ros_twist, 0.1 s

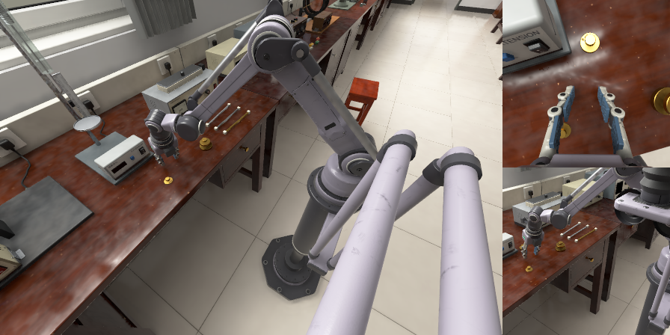R 578 148 29, 35 -11 -93, -31 -95 -1, 42. Camera 41 415 582, 34 -55 -77, -85 -53 0

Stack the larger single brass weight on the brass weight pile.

twist: {linear: {x: 0.000, y: 0.000, z: 0.000}, angular: {x: 0.00, y: 0.00, z: 0.00}}
gripper: {position: 0.042}
